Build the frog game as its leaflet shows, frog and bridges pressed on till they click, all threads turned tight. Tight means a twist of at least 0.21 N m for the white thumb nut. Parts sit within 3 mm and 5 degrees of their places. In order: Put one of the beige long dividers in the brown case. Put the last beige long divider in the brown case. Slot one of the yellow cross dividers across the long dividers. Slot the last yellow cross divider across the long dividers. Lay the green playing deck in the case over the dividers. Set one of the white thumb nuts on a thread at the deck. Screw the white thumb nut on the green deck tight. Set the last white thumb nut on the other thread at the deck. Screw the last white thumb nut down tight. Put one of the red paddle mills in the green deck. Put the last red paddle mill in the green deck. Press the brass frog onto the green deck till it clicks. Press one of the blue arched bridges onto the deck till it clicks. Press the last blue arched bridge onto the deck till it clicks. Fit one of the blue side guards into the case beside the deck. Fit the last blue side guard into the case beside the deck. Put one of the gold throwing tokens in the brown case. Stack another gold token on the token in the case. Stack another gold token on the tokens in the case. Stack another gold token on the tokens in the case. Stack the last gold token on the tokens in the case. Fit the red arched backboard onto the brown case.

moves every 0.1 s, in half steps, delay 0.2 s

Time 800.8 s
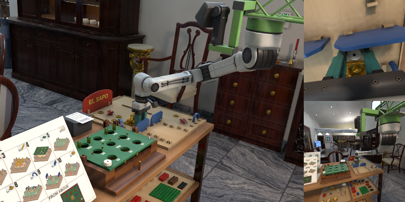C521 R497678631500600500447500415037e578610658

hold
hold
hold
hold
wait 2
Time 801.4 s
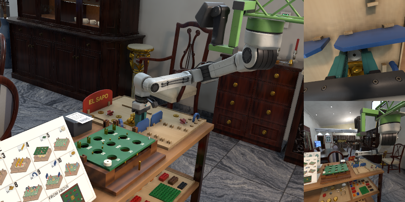C521 R497678631500600500447500415027e578610658

hold
R500472500e498482508
R499444497500498500500e496468514
R503420488500494500500e493462517
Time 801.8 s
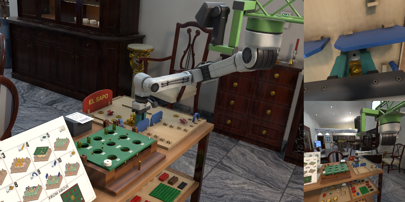C521 R497676631500600500447500415026e578608658

R507412472500488500500e489460515
R510422450500478500500
R514440432499470497500
R515464421499466497500
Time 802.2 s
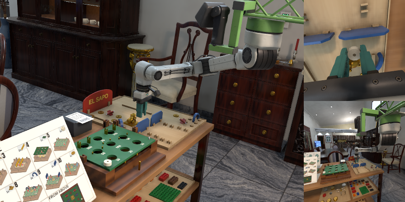C521 R498659625499600500455500411026e576600661

R516482417500464500500
R517492415500462500500
R518494416500462500500e464492482
R517494418498464499500
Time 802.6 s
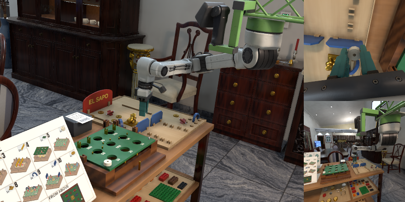C521 R501653607500600500481500402026e569599659

R516492417498464499500
R516494417500462500500
R516494417500462500500
R516494417500464500500
